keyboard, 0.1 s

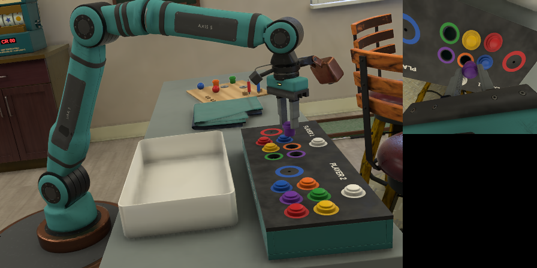R 186 361 1087, 0 100 0, -49 0 87, 33. Base. Camera 1238, -4 32 95, 99 12 0

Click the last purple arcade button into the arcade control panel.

> d1 f7 s12 x33
